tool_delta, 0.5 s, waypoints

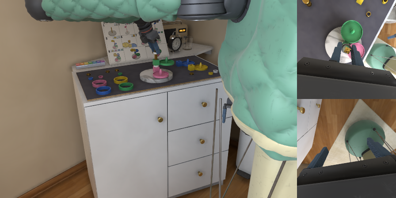R 405 673 1139, -8 98 -16, 90 0 -44, 110. L 26 373 1395, 34 91 25, 58 0 -82, 26. Camera 1329, -1 42 91, 100 3 0

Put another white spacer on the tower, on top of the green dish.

R500500500 L487499528500500499514
